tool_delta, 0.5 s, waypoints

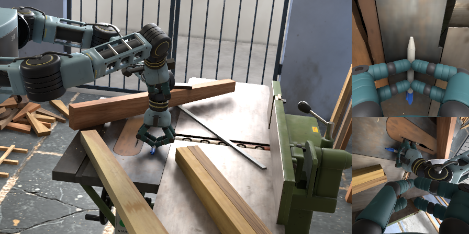R -12 589 1572, 6 82 57, -30 -53 79, 0, tips 1 1 132, 19 13 106, -19 13 106, -19 -13 106. L -4 820 1673, -1 100 0, 99 1 -11, 0, tips 19 9 107, 19 -7 107, -19 -7 107, -19 8 107. Camera 818, 3 39 92, 100 -8 0

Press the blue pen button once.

R500500500t500499500i500500500m500500500r500500500 L500500508499501500514t500509501i500490500m500491500r500509501
